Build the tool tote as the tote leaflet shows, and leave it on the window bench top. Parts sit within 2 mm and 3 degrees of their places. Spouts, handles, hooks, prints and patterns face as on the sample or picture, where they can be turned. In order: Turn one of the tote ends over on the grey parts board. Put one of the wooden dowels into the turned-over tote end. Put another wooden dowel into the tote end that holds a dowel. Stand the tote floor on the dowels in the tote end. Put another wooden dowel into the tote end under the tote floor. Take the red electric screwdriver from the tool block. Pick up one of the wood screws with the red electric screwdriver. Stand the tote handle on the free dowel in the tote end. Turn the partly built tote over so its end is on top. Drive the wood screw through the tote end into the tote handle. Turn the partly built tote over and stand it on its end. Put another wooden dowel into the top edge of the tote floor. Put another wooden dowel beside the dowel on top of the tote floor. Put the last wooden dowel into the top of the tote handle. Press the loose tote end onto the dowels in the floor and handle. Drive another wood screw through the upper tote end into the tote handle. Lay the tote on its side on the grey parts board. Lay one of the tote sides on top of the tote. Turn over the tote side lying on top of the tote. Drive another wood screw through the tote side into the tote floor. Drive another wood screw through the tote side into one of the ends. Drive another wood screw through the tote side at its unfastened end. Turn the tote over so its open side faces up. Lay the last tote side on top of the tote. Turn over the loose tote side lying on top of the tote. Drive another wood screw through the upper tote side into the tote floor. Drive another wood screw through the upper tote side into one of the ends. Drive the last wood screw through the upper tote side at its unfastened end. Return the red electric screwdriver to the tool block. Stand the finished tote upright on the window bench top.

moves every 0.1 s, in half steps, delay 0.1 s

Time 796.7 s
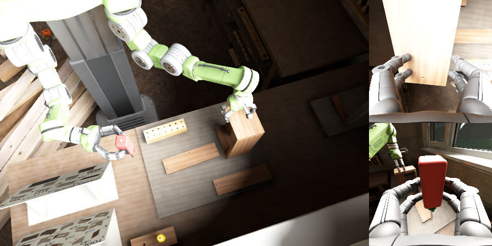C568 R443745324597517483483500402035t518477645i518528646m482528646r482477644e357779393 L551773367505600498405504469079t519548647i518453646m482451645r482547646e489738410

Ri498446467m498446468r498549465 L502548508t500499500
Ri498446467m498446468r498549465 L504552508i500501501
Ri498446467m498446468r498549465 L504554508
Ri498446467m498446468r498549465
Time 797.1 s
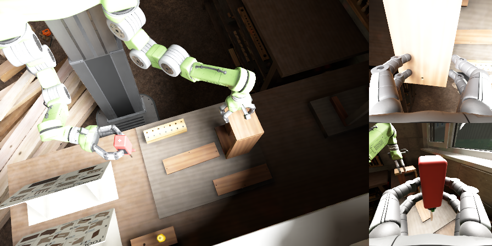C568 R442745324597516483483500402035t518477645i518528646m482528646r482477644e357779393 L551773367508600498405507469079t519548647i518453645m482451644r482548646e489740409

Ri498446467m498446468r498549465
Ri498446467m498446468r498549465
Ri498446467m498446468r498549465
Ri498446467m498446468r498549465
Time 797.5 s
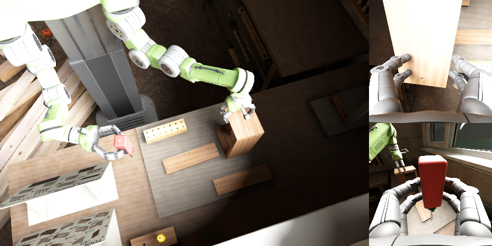C568 R442745324597516483483500402035t518477645i518528646m482528646r482477644e358779392 L551774367509600498405508469079t519548647i518453645m482451644r482547646e488741409

Ri498446467m498446468r498549465
Ri498446467m498446468r498549465
Ri498446467m498446468r498549465
Ri498446467m498446468r498549465 Lm500504502r500498500
Ri498446467m498446468r498549465
Ri498446467m498446468r498549465
Ri498446467m498446468r498549465 Lm500504503
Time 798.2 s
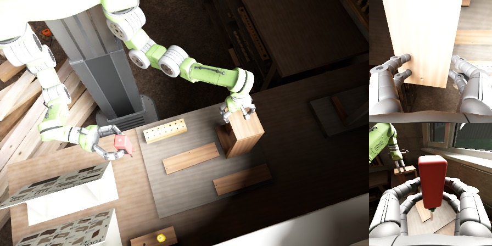C568 R442745324597516483483500402035t518477645i518528646m482528646r482477644e358779392 L551774367510600498405509469080t519548647i518452645m482450644r482547646e488741409

Ri498446467m498446468r498549465 L502548508
Ri498446467m498446468r498549465 L500546506
Ri498446467m498446468r498549465 L498542506
Ri498446467m498446468r498549465 L496538504
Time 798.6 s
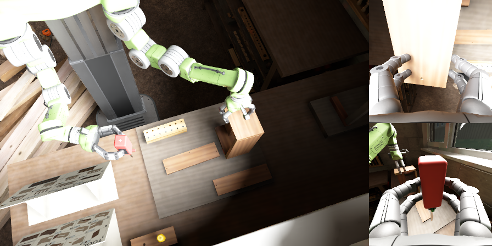C568 R442745324597516483483500402035t518477645i518528646m482528646r482477644e358779392 L551774367509600498405508469080t519548647i518452645m482450644r482547646e488741409

Ri498446467m498446468r498549465 L494534504
Ri498446467m498446468r498549465 L494530504
Ri498446467m498446468r498549465 L494526504
Ri498446467m498446468r498549465 L494522502
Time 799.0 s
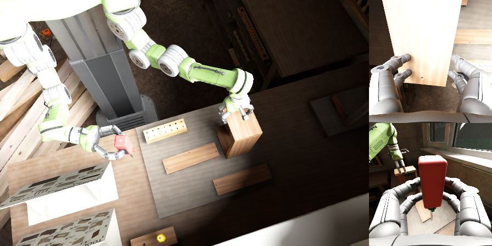C568 R442745324597516483483500402035t518477645i518528646m482528646r482477644e358779392 L549773366508600499405507469079t519548647i518453646m482451645r482547646e487740409

Ri498446467m498446468r498549465 L494518502
Ri498446467m498446468r498549465 L496514502
Ri498446467m498446468r498549465 L496510502
Ri498446467m498446468r498549465 L494506502
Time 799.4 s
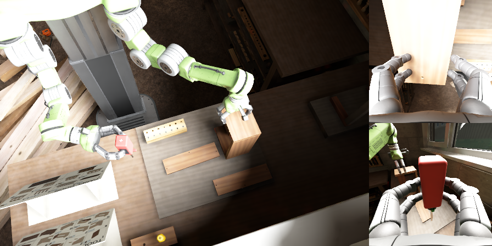C568 R443745324597517483483500402035t518477645i518528646m482528646r482477644e358779392 L548773366505600498405505469078t519547647i518453646m482451646r482547646e487738409

Ri498446467m498446468r498549465 L494502500i500499500m500502501r500501500
Ri498446467m498446468r498549465e500498500 L498496492e512496494
Ri498446467m498446468r498549465 L502490486m500504501e514492488
Ri498446467m498446468r498549465 Le510492492
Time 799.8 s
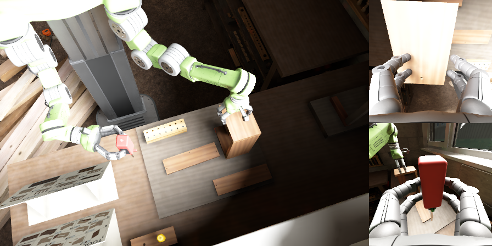C568 R443745324597517483483500402035t518477645i518528646m482528646r482477644e357779393 L548772364503600498405502469079t519547647i518452646m482451646r482547646e487737409

Ri498446467m498446468r498549465 L498494500498500502500m500501500
Ri498446467m498446468r498549465
Ri498446467m498446468r498549465 Lm500499500
Ri498446467m498446468r498549465
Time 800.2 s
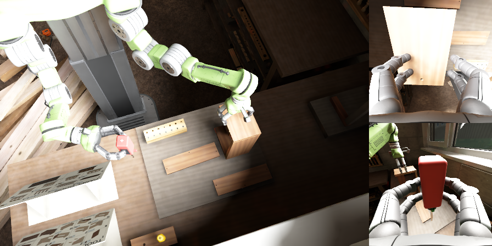C568 R443745324597517483483500402035t518477645i518528646m482528646r482477644e357779393 L548772364501600497405501469079t519547647i518452646m482453647r482547646e488735408

Ri498446467m498446468r498549465 L496494502
Ri498446467m498446468r498549465 L498490500
Ri498446467m498446468r498549465 L498488500
Ri498446467m498446468r498549465 L496492502
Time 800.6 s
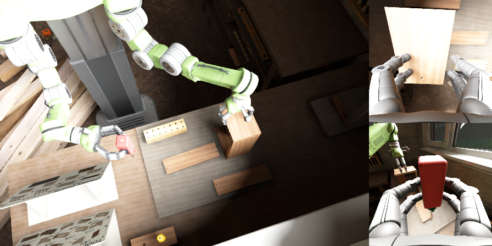C568 R443745324597517483483500402035t518477645i518528646m482528646r482477644e357779393 L548771363501600497405500469079t519547647i518452646m482453647r482547646e488735408

Ri498446467m498446468r498549465
Ri498446467m498446468r498549465 L496498504
Ri498446467m498446468r498549465
Ri498446467m498446468r498549465
Ri498446467m498446468r498549465
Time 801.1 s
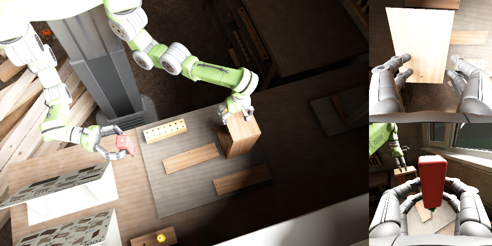C568 R443745324597517483483500402035t518477645i518528646m482528646r482477644e357779393 L548770364501600497405500469079t519547647i518452646m482453647r482547646e488734408

Ri498446467m498446468r498549465
Ri498446467m498446468r498549465 L498498502
Ri498446467m498446468r498549465
Ri498446467m498446468r498549465
Ri498446467m498446468r498549465
Ri498446467m498446468r498549465
Ri498446467m498446468r498549465 L498498500t500498500i500503500m500502500r500496500
Ri498446467m498446468r498549465 L502498492t500495500i500505500m500505500r500494500
Ri498446467m498446468r498549465 L506498482502500500500i500505500
Ri498446467m498446468r498549465 L515498464t500496500i500505500m500505500r500495500
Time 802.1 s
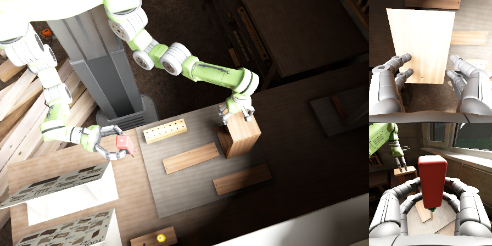C568 R443745324597517483483500402035t518477645i518528646m482528646r482477644e357779393 L549770363501600497405500469075t519545647i518454646m482454647r482544646e489734408

Ri498446467m498446468r498549465 L523500450t500495500i500505500m500505500r500496500
Ri498446467m498446468r498549465 L529500443502500500500t500499500i500501500m500501500r500499500
Ri498446467m498446468r498549465 L531500441t500490499i500516498m500515498r500484498
Ri498446467m498446468r498549465e500498498 L531498439500502498500t500498500i500502500m500502500r500498500e539484449
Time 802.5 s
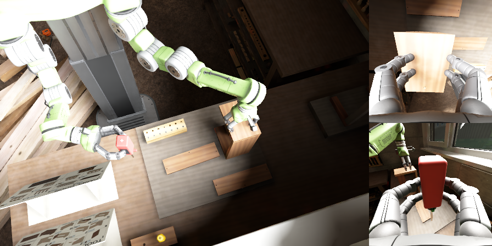C568 R443745324597517483482500402035t518477645i518528646m482528646r482477644e357779393 L554770353500600499405500469065t519540647i518459646m482459647r482540646e495730400

Ri498446467m498446468r498549465 L529500443500502498500t500490499i500513499m500513498r500487499
Ri498446467m498446468r498549465 L523506454t500503500i500495501m500495500r500506501
Ri498446467m498446468r498549465 L515510468
Ri498446467m498446468r498549465 L508516482m500493501
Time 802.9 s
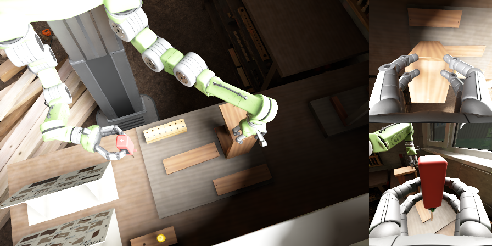C568 R443745324597517483482500402035t518477645i518528646m482528646r482477644e357779393 L560772341500600501405500470048t519533646i518469646m482469646r482530646e503725390

Ri498446467m498446468r498549465 L504520494
Ri498446467m498446468r498549465 L500530498r500503501
Ri498446467m498446468r498549465 L502540500r500504501
Ri498446467m498446468r498549465 L504548498500500502500m500497501r500504502
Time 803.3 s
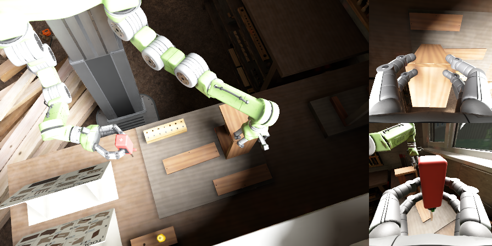C568 R443745325597517483483500402035t518477645i518528646m482528646r482477644e357779393 L562772339501600500405501470060t519538646i518462647m482464646r482536645e504724388

Ri498446467m498446468r498549465 L504554496m500497502
Ri498446467m498446468r498549465 L504558498r500504503
Ri498446467m498446468r498549465 L504562498r500505504
Ri498446467m498446468r498549465 Lm500496503
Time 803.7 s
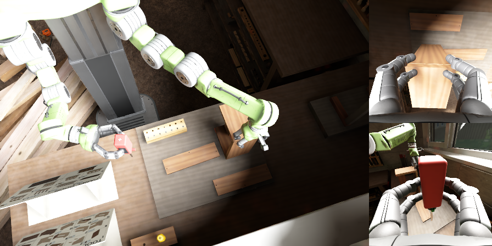C568 R442745325597516483483500402035t518477645i518528646m482528646r482477644e357779393 L562773339501600500405501470060t519538646i518462647m482463645r482536644e505724387

Ri498446467m498446468r498549465 L504564498r500506505
Ri498446467m498446468r498549465
Ri498446467m498446468r498549465 Lm500496504r500507506
Ri498446467m498446468r498549465 Lm500495504r500508506
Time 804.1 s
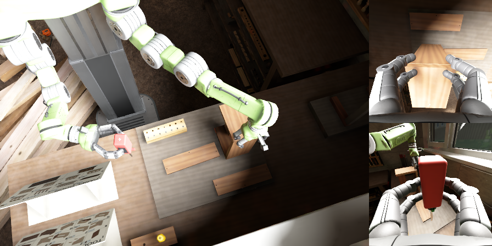C568 R441745325597516483483500402035t518477645i518528646m482528646r482477644e357779393 L561773339501600500405501470060t519538646i518462647m482463645r482536644e505723387

Ri498446467m498446468r498549465
Ri498446467m498446468r498549465 Lr500509505
Ri498446467m498446468r498549465 Lr500510505
Ri498446467m498446468r498549465 Lm500494503r500511505
Ri498446467m498446468r498549465 Lr500512504
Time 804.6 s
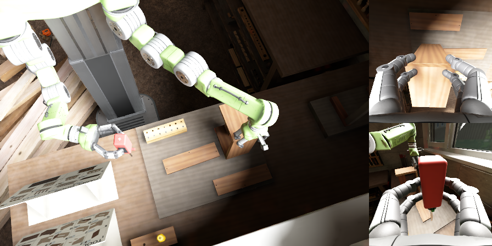C568 R441745325597516483483500402035t518477645i518528646m482528646r482477644e357779393 L561773339501600500405501470060t519538646i518462647m482463647r482535646e505723387

Ri498446467m498446468r498549465 Lr500513504
Ri498446467m498446468r498549465 Lm500493502
Ri498446467m498446468r498549465 Lr500514504
Ri498446467m498446468r498549465 Lr500514503
